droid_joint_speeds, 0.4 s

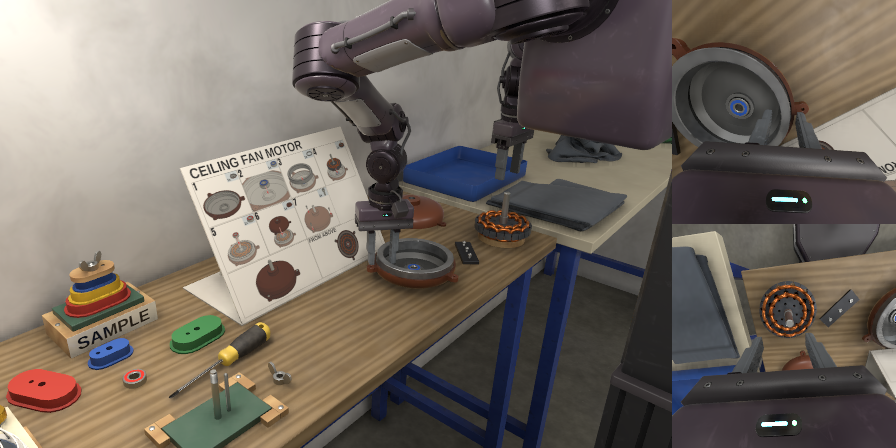R joints 97 78 -124 115 -65 -10 124, 360 -362 166, 0 1 -100, 0 100 1, 61. L joints 71 6 -113 72 -60 -11 121, 433 -2 44, 1 0 -100, 59 81 0, 34. Torso joints 923. Base. Camera -215 796 577, 64 -65 -41, -71 -70 1

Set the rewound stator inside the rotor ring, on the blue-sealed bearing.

[-0.06, 0.00, -0.02, 0.06, 0.06, -0.06, -0.54, 0.67, 0.22, 0.24, 0.14, 0.42, -0.23, 0.01, 0.15, 0.69, 0.002, 0.000, 0.000, 0.000]
